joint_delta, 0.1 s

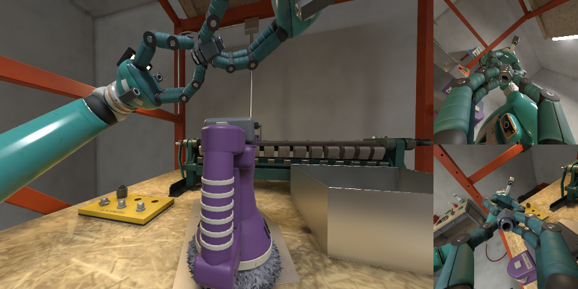R joints 75 61 -29 127 83 -49 136, 418 6 1248, 39 87 -30, 78 -48 -40, 20, tips 0 -19 145, 12 21 146, -12 16 146. L joints 56 26 -4 88 -44 79 -93, 435 44 1239, -34 -90 27, -55 43 72, 22, tips 0 20 146, 12 -19 146, -12 -19 147. Torso joints 479. Base. Camera 198 1 1105, 100 1 -1, 1 -100 0

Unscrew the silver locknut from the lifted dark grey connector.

R500500500500500500500485t500516494i500483494m500493498 L500500500500500500500484t500493498i500503499m500504499 B500500500
